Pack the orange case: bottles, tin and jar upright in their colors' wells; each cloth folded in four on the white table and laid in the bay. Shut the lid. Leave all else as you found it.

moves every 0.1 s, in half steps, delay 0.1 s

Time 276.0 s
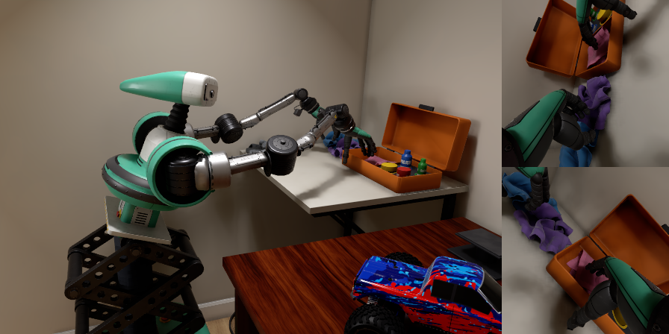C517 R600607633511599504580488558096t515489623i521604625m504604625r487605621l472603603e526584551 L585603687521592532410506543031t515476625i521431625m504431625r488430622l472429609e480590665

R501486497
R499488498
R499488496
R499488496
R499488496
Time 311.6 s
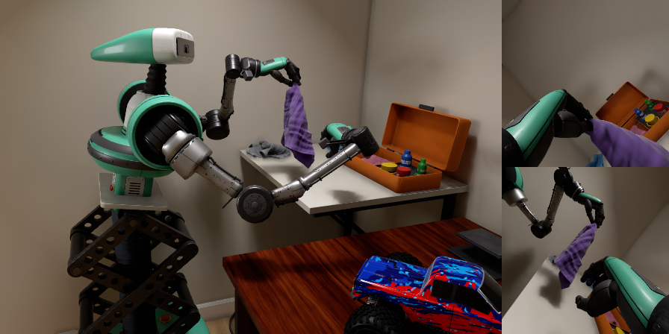C517 R562583568485574566481433571027t515526624i521568625m504568625r487569621l472571609e507604505 L540539611571566525432574498000t514461626i522446627m503446627r488453622l472451609e469585656

hold
L500498500
hold
hold
L500500500
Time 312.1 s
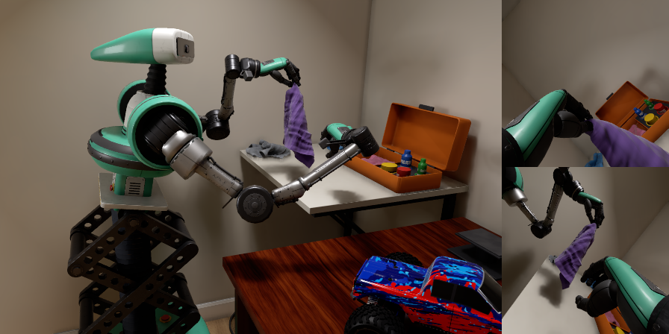C517 R562583568485574566481433571027t515526624i521568625m504568625r487569621l472571609e507604505 L540539611571566526432573498000t514461626i522446627m503446627r488453622l472451609e469585656

R498500501 L503504505498498501500
R498500504497500499500 L507510510495498503500
R499502506494502499500 L511516517494498506500
R497502507494502499500 L515522523494498509500
R497506509493504497500 L521530529492496513500
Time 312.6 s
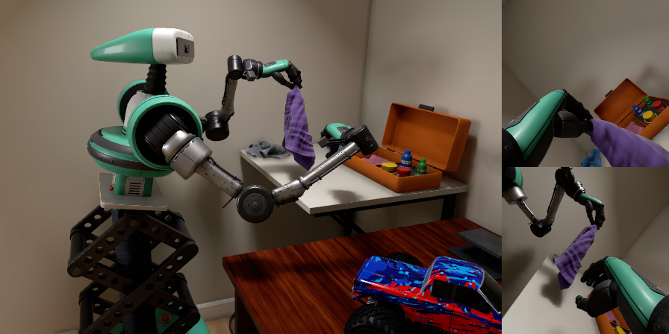C517 R562583569486576564481435573027t515526624i521568625m504568625r487569621l472571609e507604504 L542542614567570524429570494000t514461626i522446627m503446627r488453622l472451609e468586656

R498506511491504497500 L526536536489494517500
R498506511491504497500 L528540539490496514500
R496504512491504497500 L528540539494498509500
R494506513489504498500 L527538542495498508500
R495506510489504498500 L527538542495498508500
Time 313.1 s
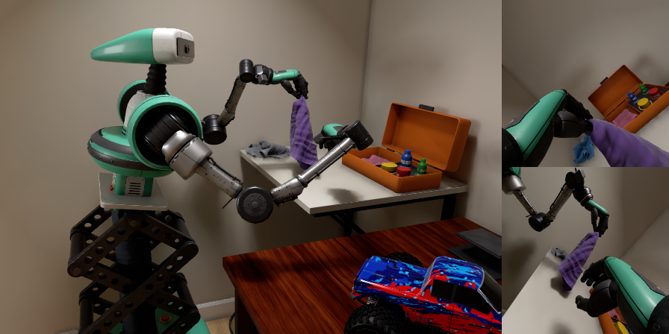C517 R561585572491582557482442580027t515526624i521568625m504568625r487569621l472571609e507604504 L549553625558579521422561487000t514461626i522446627m503446627r488453622l472451609e465591658

R497506509491504497500 L528538539495498508500
R498508511491504497500 L526538540497498507500
R496506512492504498500 L527538542497498507500
R496506512492504498500 L527538542495498508500
R496506512491504497500 L527536542495498508500e489504512
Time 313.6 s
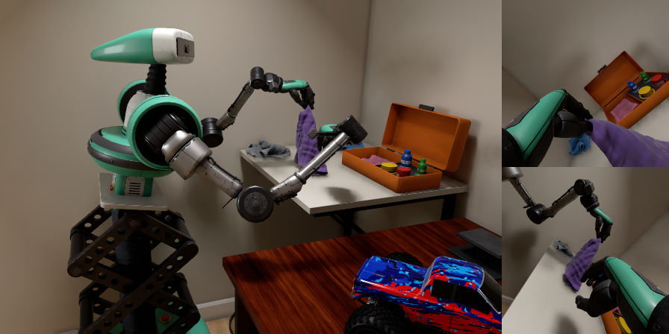C517 R560588575494586550484450585027t515526624i521568625m504568625r487569621l472571609e507604504 L557564636552583519418555483000t514461626i522446627m503447627r488453622l472451609e461594660

R496506512491504497500 L526538540497498507500e489502512
R496506512491504497500 L528538539497498507500
R496506512491504497500 L528538539494500506500
R496506512491504497500 L527538542494498506500
R496506512491504497500 L527538542497498507500
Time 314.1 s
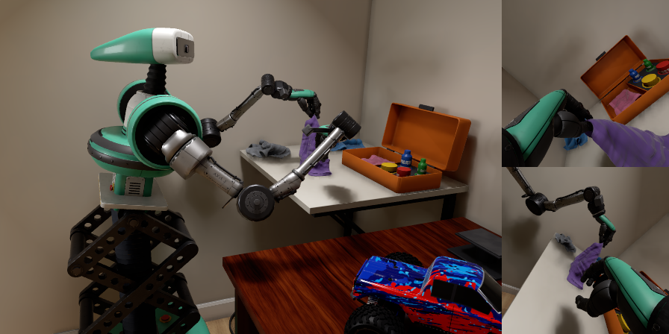C517 R559590578499591542486458590027t515526624i521568625m504568625r487569621l472571609e507603504 L565574647546588516415548480000t514461626i522446627m503447627r488453622l472451609e459595662

R496506512491504497500 L526536540497498507500
R496506512491504497500 L526536540497498507500
R496506512489504498500 L528538539497498507500
R496506512490506499500 L528538539497498507500
R496506512491504497500 L528538539497498507500
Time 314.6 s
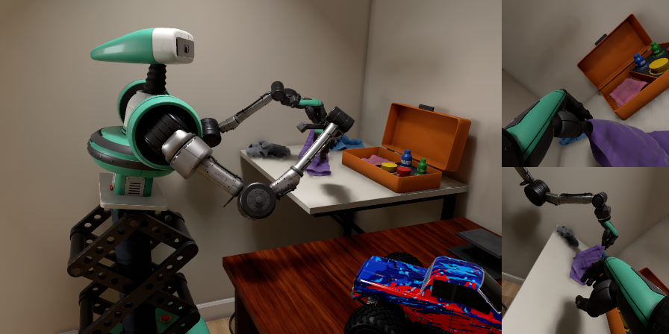C517 R559592581503594533489467594027t515526624i521568625m504568625r487569621l472571609e508602504 L572585657539591514412542477000t514461626i522446627m503447627r488453622l472451609e460594662

R496506512491504497500 L526540540494498506500
R498506511491504497500 L526540540494498506500
R496506512491504497500 L527538537497498507500
R496506512491504497500 L527538537497500507500
R496506512492504498500 L525540538497498507500
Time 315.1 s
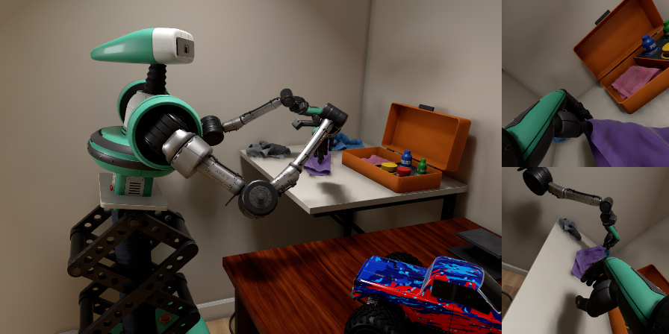C517 R558594584507597525492476597027t515526624i521568625m504568625r487569621l472571609e509601505 L579596668533594511410534475000t514461626i522446627m503447627r488453622l472451609e463591661

R497506509492504498500 L522532533498498504500
R498504508493502497500 L518526524498498504500
R498502504496502498500 L511516517
R498502504 L505510508
L502504503500500500500
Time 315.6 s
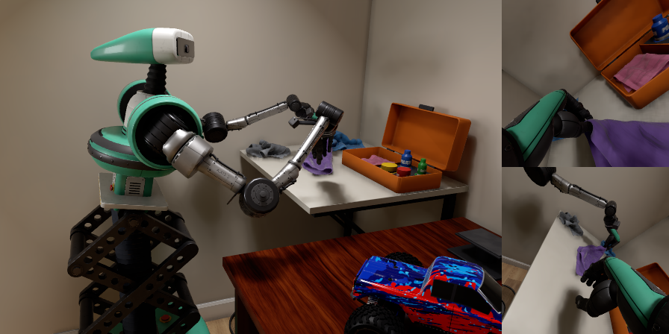C517 R557595586509598520494481598027t515526624i521568625m504568625r487569621l472571609e510601506 L584602674529595510409531473000t514461626i522446627m503447627r488453622l472451609e466588659

hold
hold
hold
L495492496
L488484493501500502500
L482476490499498503500
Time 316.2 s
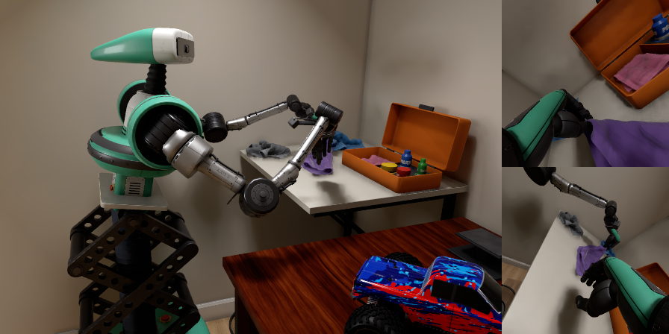C517 R557595586509598520494481598027t515526624i521568625m504568625r487569621l472571609e510601506 L583602674529595510409531473000t514461626i522446627m503447627r488453622l472451609e466588659

L478470485
L470460479499498503500
L463450476498498504500
L461446473498496504500
L461446470498496504500e494490513
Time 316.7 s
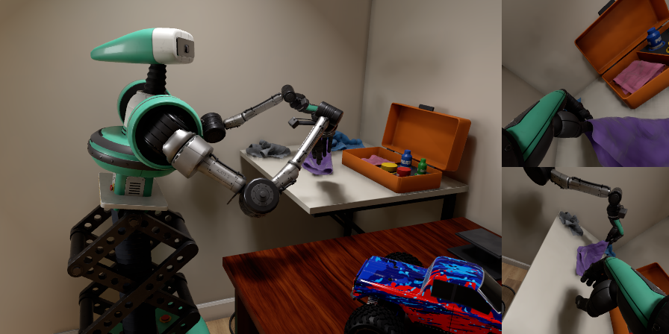C517 R557595586509598520494481598027t515526624i521568625m504568625r487569621l472571609e510601506 L574590668527596510409528470000t514461626i522446627m503447627r488453622l472451609e463589662

L461448470
L460448471499498503500
L459450470
L460450471499498503500
L466456474498498504500
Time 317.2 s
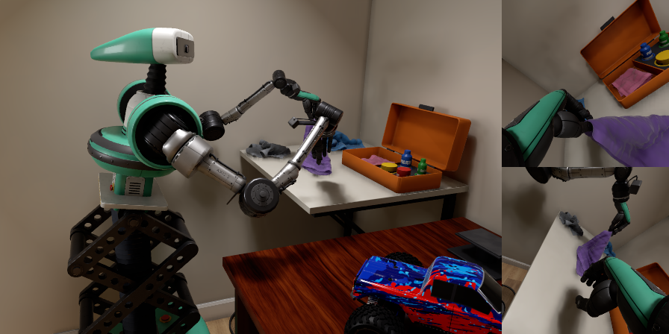C517 R557595586509598520494481598027t515526624i521568625m504568625r487569621l472571609e510601506 L565578661525596510409527468000t514461626i522446627m503447627r488453622l472451609e462587664

L474466479
L481478486498498501500
L487486492
hold
L499496498
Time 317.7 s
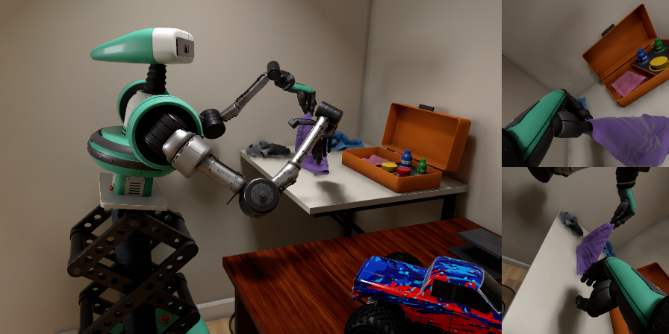C517 R557595586509598520494481598027t515526624i521568625m504568625r487569621l472571609e510601506 L559572657524597509409525466000t514461626i522446627m503447627r488453622l472451609e463585664

hold
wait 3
L497494499
L496486498
L491474494501500497500
L490466492502500496500
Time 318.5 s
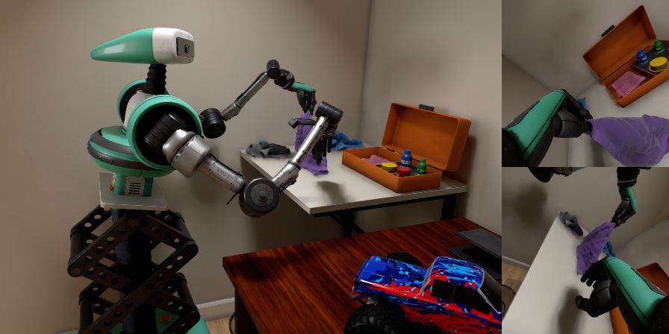C517 R557595586509598520494481598027t515526624i521568625m504568625r487569621l472571609e510601506 L559570656524597509409525466000t514461626i522446627m503447627r488453622l472451609e464584664

L487462492502500496500
L487462492501500497500
L491470494
L495480496
hold
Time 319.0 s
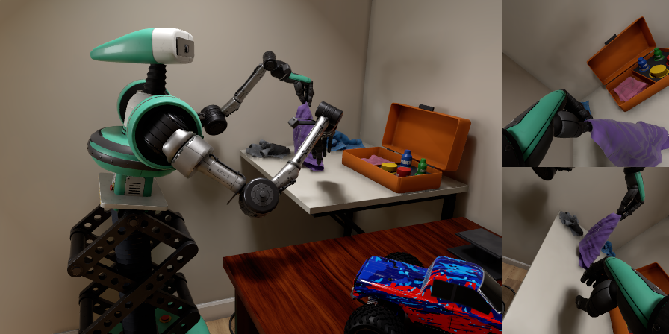C517 R557595586509598520494481598027t515526624i521568625m504568625r487569621l472571609e510601506 L556561655526596510410528467000t514461626i522446627m503447627r488453622l472451609e465581664

hold
L498500501502500499500
hold
hold
hold
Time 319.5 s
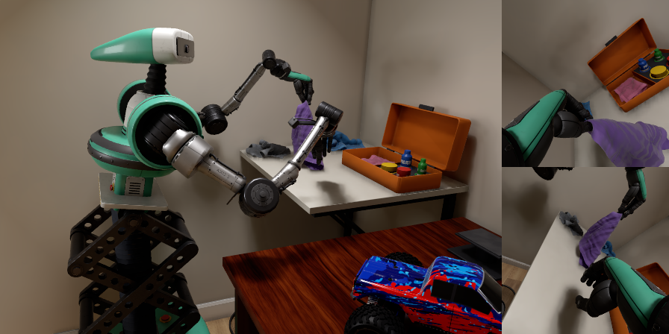C517 R557595586509598520494481598027t515526624i521568625m504568625r487569621l472571609e510601506 L556560655527596510410529467000t514461626i522446627m503447627r488453622l472451609e465581664

hold
hold
hold
L499496498
L503488493499500498500
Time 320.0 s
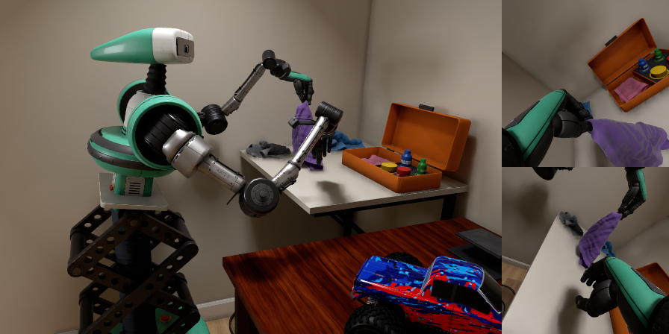C517 R557595586509598520494481598027t515526624i521568625m504568625r487569621l472571609e510601506 L556560655527596510410529467000t514461626i522446627m503447627r488453622l472451609e465581664

L507476488501502497500
L511464481504504495500
L513454472505506492500
L520446461505506490500
L528444448507506488500
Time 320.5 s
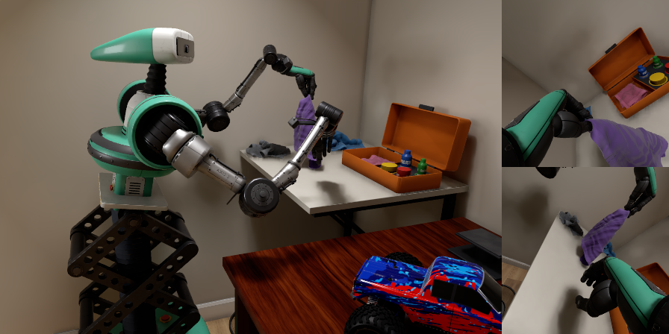C517 R557595586509598520494481598027t515526624i521568625m504568625r487569621l472571609e510601506 L559552650531594512411533470000t514461626i522446627m503447627r488453622l472451609e469575661

L533454440507508488500e522462476
L535464434508508490500e516456485
L539472429508506490500e513450487
L542478425505506490500e517460472
L541486420505506490500e520474458
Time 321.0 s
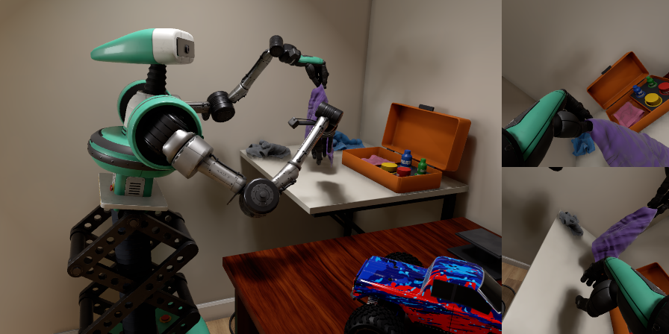C517 R557595586509598520494481598027t515526624i521568625m504568625r487569621l472571609e510601506 L569542633540590516412543479000t514461626i522446627m503447627r488453622l472451609e474563654

L540494419506506491500
L538500420505506492500
L538502423504504495500
L530506433502504496500e514476460
L523506447502504496500e506476477
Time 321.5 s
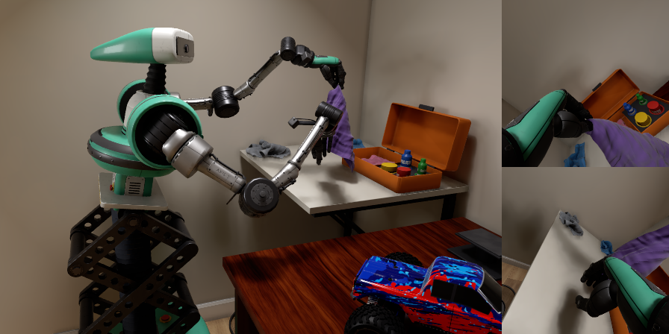C517 R557595586509598520494481598027t515526624i521568625m504568625r487569621l472571609e509601506 L579541613546587517414549484000t514461626i522446627m503447627r488453622l472451609e479560642

L516504466e501482487
L509502477e501486490
L503502491
hold
hold
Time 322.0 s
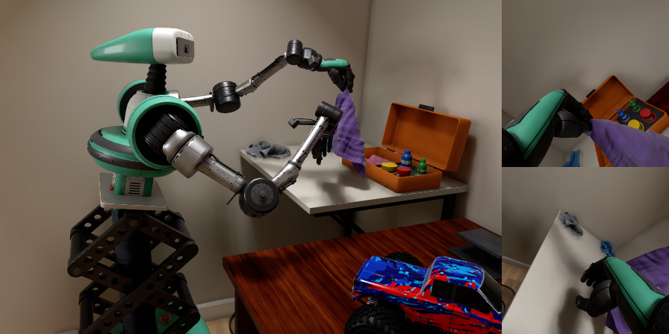C517 R557595586509598520494481598027t515526624i521568625m504568625r487569621l472571609e510601506 L583542604548586517415550486000t514461626i522446627m503447627r488453622l472451609e480555638

hold
hold
hold
hold
L495500508
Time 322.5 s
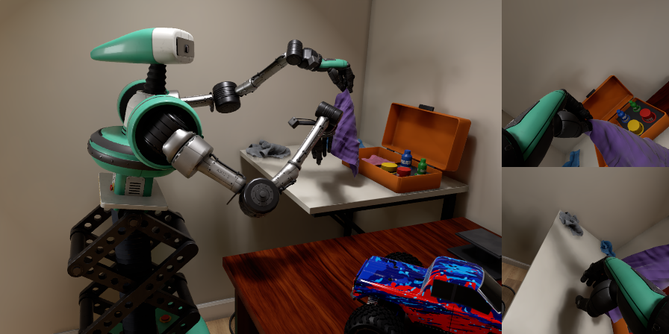C517 R557595586509598520494481598027t515526624i521568625m504568625r487569621l472571609e510601506 L583542604548586517415550486000t514461626i522446627m503447627r488453622l472451609e480555638

L489502517
L484506527499500503500
L479508538499500506500
L474512548499500506500
L471516557499500506500
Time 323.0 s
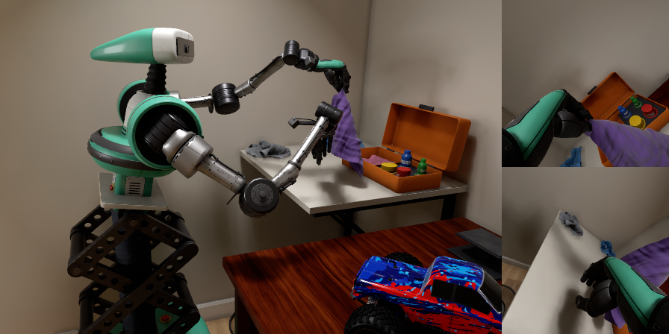C517 R557595586509598520494481598027t515526624i521568625m504568625r487569621l472571609e510601506 L580543610546587517414549486000t514461626i522446627m503447627r488453622l472451609e478557643

L468520561497500509500
L468522561496500512500e477518549
L468526561496500512500e476516547
L471526557497500509500e476518544
L475524550497500509500
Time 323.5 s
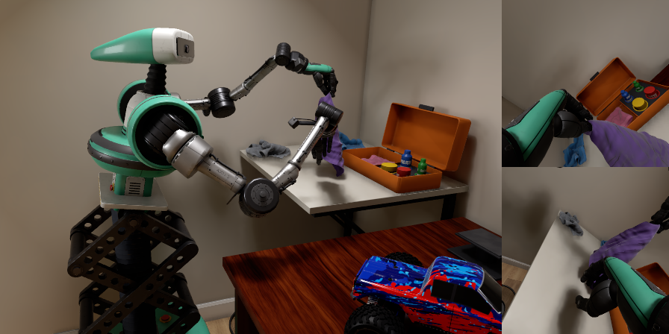C517 R557595586509598520494481598027t515526624i521568625m504568625r487569621l472571609e510601506 L572550626539591515410541485000t514461626i522446627m503447627r488453622l472451609e473563656

L480522539497500509500
L488514525
L493510514499500503500
hold
hold
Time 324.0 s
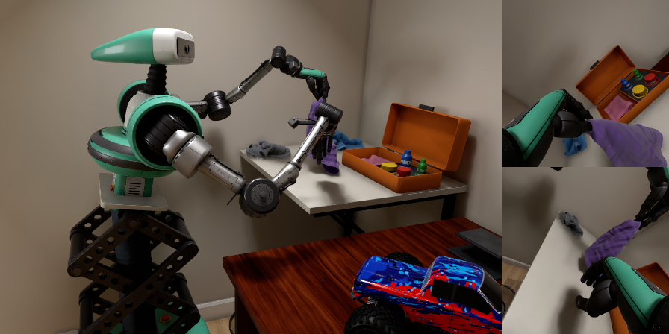C517 R557595586509598520494481598027t515526624i521568625m504568625r487569621l472571609e510601506 L567555635534593513408535484000t514461626i522446627m503447627r488453622l472451609e469567663

L500498500
hold
hold
hold
L499500498e510522482
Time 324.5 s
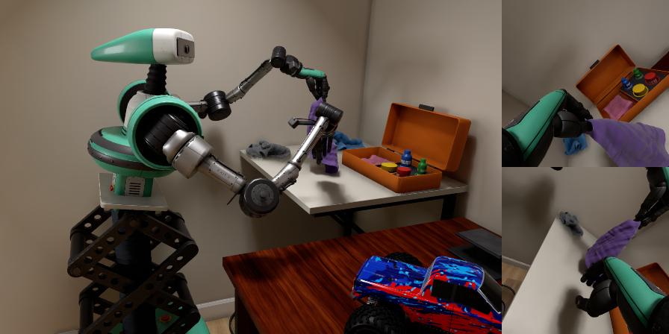C517 R557595586509598520494481598027t515526624i521568625m504568625r487569621l472571609e510601506 L567555635533593513408535484000t514461626i522446627m503447627r488453622l472451609e469567663

Le518544462
Le520550451
L500502500501500502500e520544446
Le518540443
L499502498e518536440
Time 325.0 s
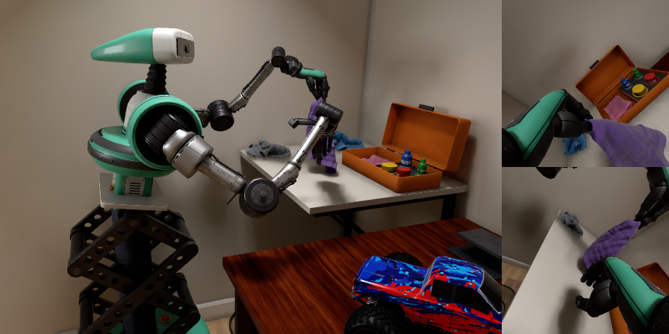C517 R557595586509598520494481598027t515526624i521568625m504568625r487569621l472571609e510601506 L567555635533593513408535484000t514461626i522446627m503447627r488453622l472451609e474578650

L499502498500500500500e512528449
Le506514472
hold
hold
hold
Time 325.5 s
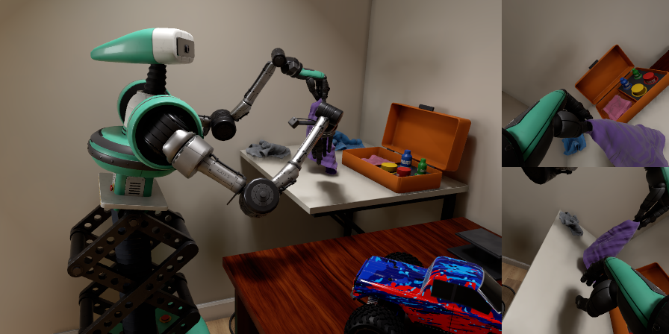C517 R557595586509598520494481598027t515526624i521568625m504568625r487569621l472571609e510601506 L567555635533593512408535484000t514461626i522446627m503447627r488453622l472451609e476582644

L495502508
L492508517499500503500e492502520
L488514525498500504500e487500535
L484516534498500504500e481502544
L480526542499500506500e473504554
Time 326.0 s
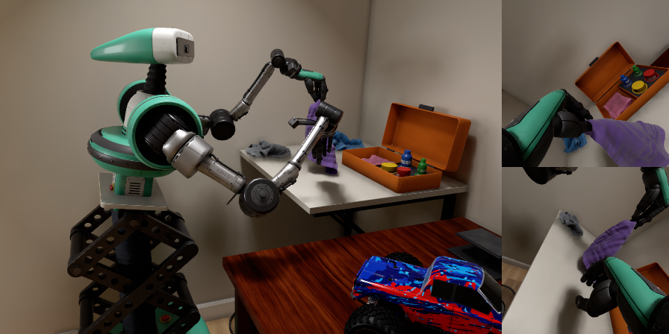C517 R557595586509598520494481598027t515526624i521568625m504568625r487569621l472571609e510601506 L565557639532594512407533484000t514461626i522446627m503447627r488453622l472451609e473583650

L478534550497500507500e467506560
L476540551495498508500e469514547
L477544549494496509500e473520532
L482538538495496508500
L486532530497498507500
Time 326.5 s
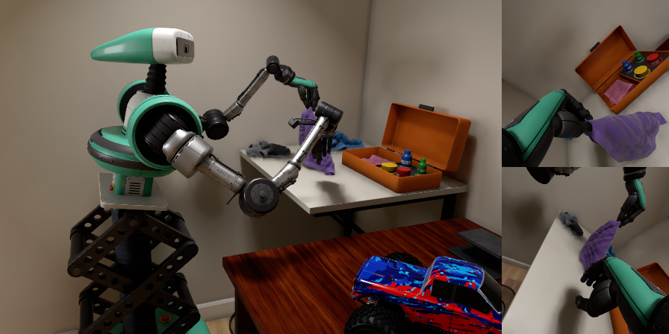C517 R557595586509598520494481598027t515526624i521568625m504568625r487569621l472571609e510601506 L559568652525596509405526481000t514461626i522446627m503447627r488453622l472451609e465587661

L490522521499498506500
L493514512
hold
hold
L500498500
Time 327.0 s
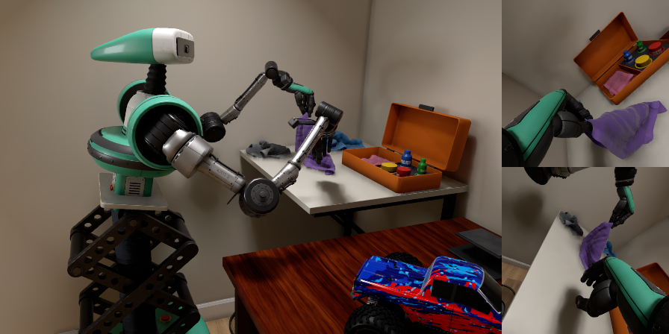C517 R557595586509598520494481598027t515526624i521568625m504568625r487569621l472571609e510601506 L557572656522597509405523480000t514461626i522446627m503447627r488453622l472451609e463588662

hold
hold
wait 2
L506500506499500498500
L514502510499498496500
L524506518502498492500
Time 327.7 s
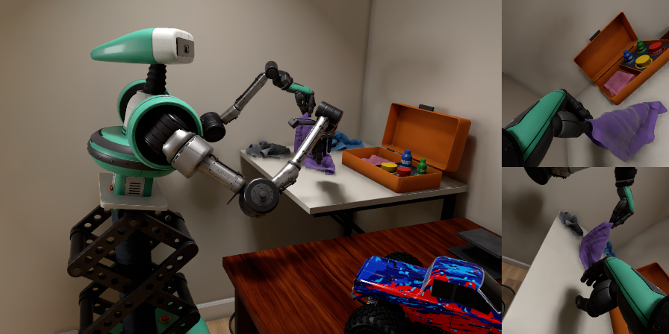C517 R557595586509598520494481598027t515526624i521568625m504568625r487569621l472571609e510601506 L558572656522597509405524480000t514461626i522446627m503447627r488453622l472451609e463588662

L530510524502498489500
L540516531505496485500
L547520536505494482500
L553524537505496482500
L555524536505496482500
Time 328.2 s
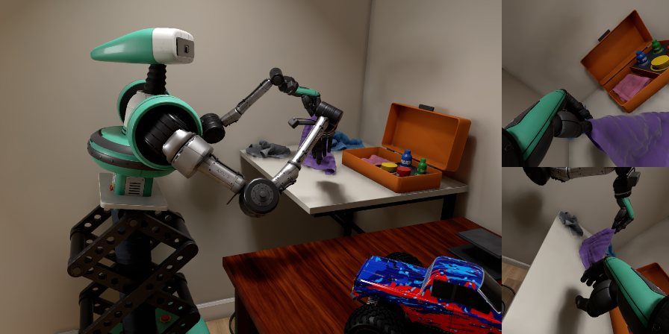C517 R557595586509598520494481598027t515526624i521568625m504568625r487569621l472571609e510601506 L567575663533594512409535478000t514461626i522446627m503447627r488453622l472451609e463590662

L555528533505496482500
L554532532505496482500
L553534530504496481500
L552536528504496481500
L551540526505498482500
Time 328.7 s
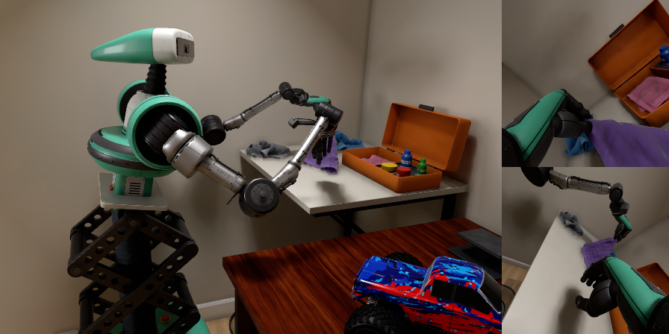C517 R557595586509598520494481598027t515526624i521568625m504568625r487569621l472571609e510601506 L583583673546587517416549477000t514461626i522446627m503447627r488453622l472451609e464591659

L550542525505498485500
L549544523503496486500
L548546521503496486500
L538542518503496486500
L528534513502498489500
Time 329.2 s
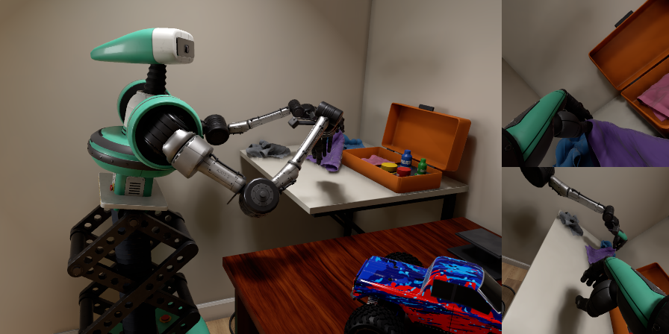C517 R557595586509598520494481598027t515526624i521568625m504568625r487569621l472571609e510601506 L598595680557579521424561477000t514461626i522446627m503447627r488453622l472451609e469588653

L519524507
L512514504501500494500
hold
hold
hold
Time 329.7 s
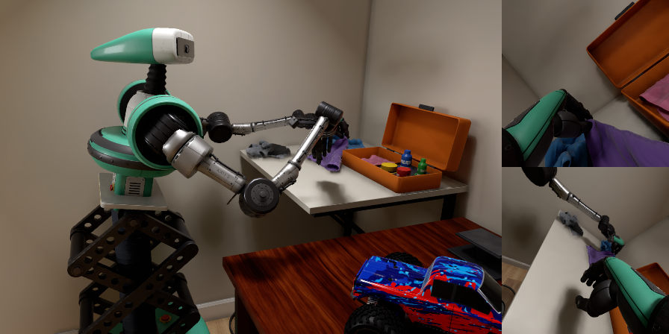C517 R557595586509598520494481598027t515526624i521568625m504568625r487569621l472571609e510601506 L601600682561576522428565477000t514461626i522446627m503447627r488453622l472451609e471586650

hold
L500506500
L499516498500498500500
L498530497
L498538494
L498532494501500502500
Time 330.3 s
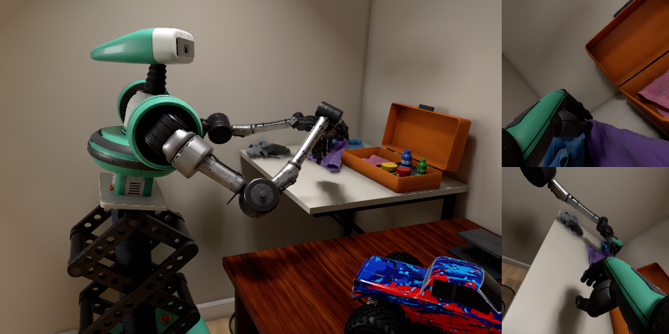C517 R557595586509598520494481598027t515526624i521568625m504568625r487569621l472571609e510601506 L601605681561576523428565476000t514461626i522446627m503447627r488453622l472451609e471588649

L498520497
L497510499
hold
L500498500
hold
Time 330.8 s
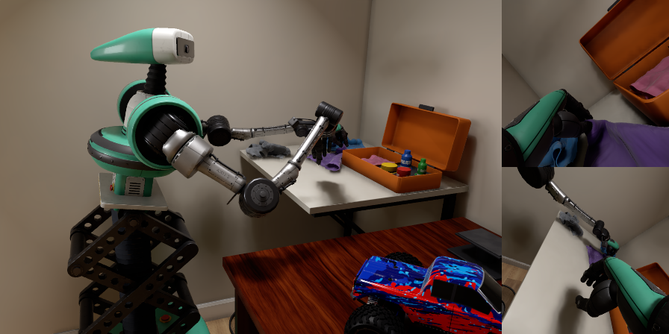C517 R557595586509598520494481598027t515526624i521568625m504568625r487569621l472571609e510601506 L601609681561576523428565477000t514461626i522446627m503447627r488453622l472451609e471589649

Li499511496
Lt501491497i499505498m501501498r499495500l499495501
L500498500t501504499i500494500m501492499r499487500l499487501
L500496500t501513498i499492498m501488499r499480500l500480501
L500494500t501514499i499487499m500487499r500484500l501485500
L500494500i500488499r501491500
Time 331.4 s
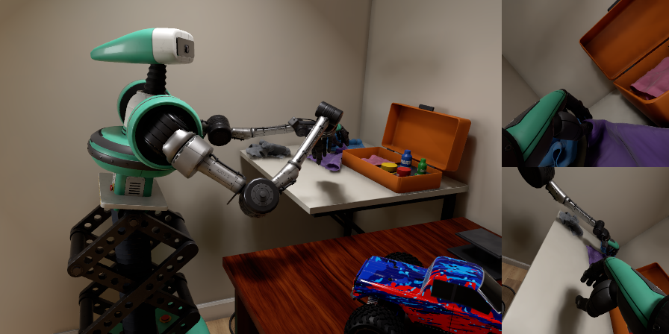C517 R557595586509598520494481598027t515526624i521568625m504568625r487569621l472571609e510601506 L601608681561576523428565477008t515464625i521443626m504440625r487441622l471439610e471588648

L500494500i500493500r501496500l501496499
L500492500501502497500t500501500m500499500
L498492501
L498496501500500500500
hold
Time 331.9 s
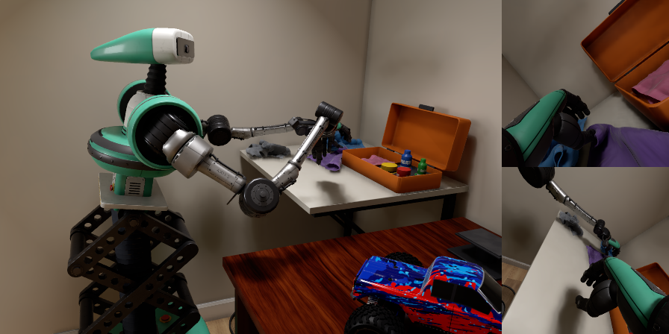C517 R557595586509598520494481598027t515526624i521568625m504568625r487569621l472571609e510601506 L601607681562575523428566477029t515475625i521432625m504431625r488431622l472430609e471588649

hold
L493470500503506505500
L486442500507512510500
L481442496507516514500
L478464493507518514500
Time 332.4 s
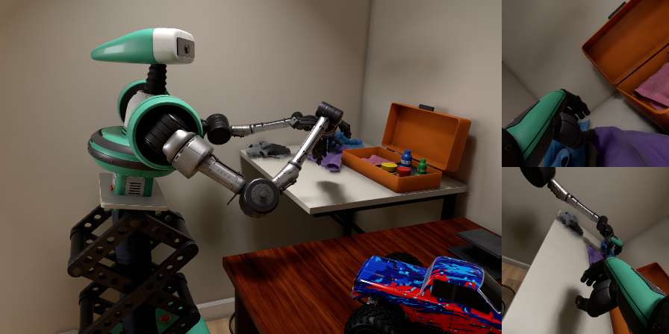C517 R558595586509598520494481598027t515526624i521568625m504568625r487569621l472571609e510601506 L600601681559577522425563482028t515475625i521432625m504431625r488431622l472429609e470588652

L478478493509520513500
L478484493508522512500
L477486494506522513500e486488530
L474488493507520514500e487486528
L474488493509520513500
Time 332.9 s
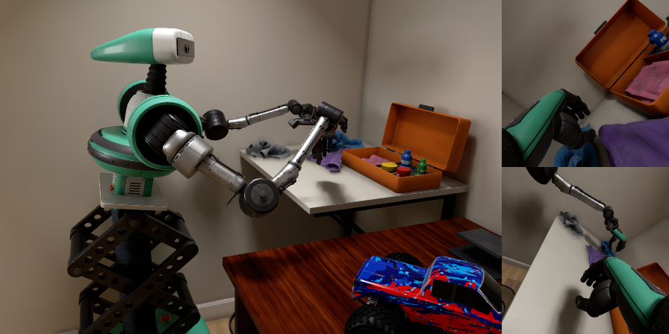C517 R557595586509598520494481598027t515526624i521568625m504568625r487569621l472571609e510601506 L593595679552583518415552502028t515475625i521432625m504431625r488431622l472429609e465584662

L475490490508520512500
L473494491506520513500
L473494491506520513500
L476496492507518510500
L480496492505514508500
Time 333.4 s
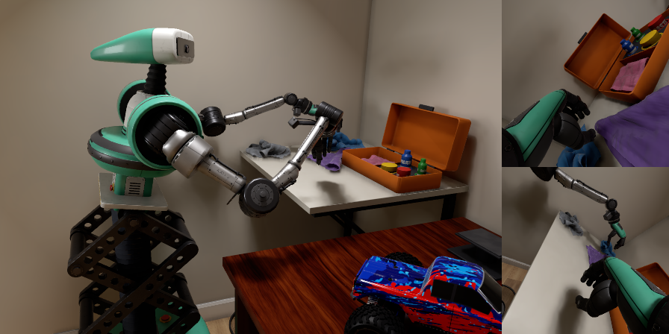C517 R557595586509598520494481598027t515526624i521568625m504568625r487569621l472571609e510601506 L586593676545588516412541522028t515475625i521432625m504431625r488431622l472429609e463583666

L485498495503508508500
L491498497502504506500
L496498498501502502500
hold
L500500500
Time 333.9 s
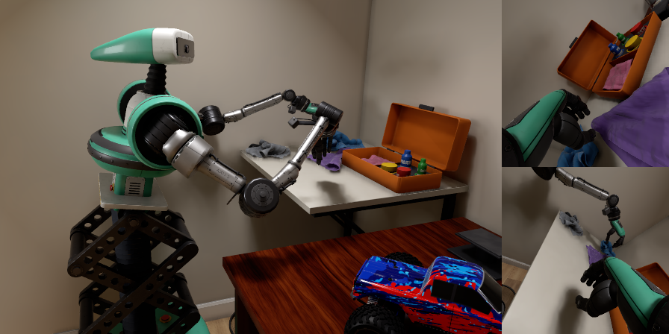C517 R557595586509598520494481598027t515526624i521568625m504568625r487569621l472571609e510601506 L583593675542589516411537528028t515475625i521432625m504431625r488431622l472429609e462583667

hold
Lt500498500i500502500m500502500r500502500l500502500
R500502507498498501500 L497500499499496503500t500495499i500501500m500501500
R503504515497498499500 L493502500498492504500t500498500m500501500
R505506526496496501500 L489504502497488507500t500497499i500501500
R506508534496494501500 L487508502497484509500t500494499i500503500m500501500
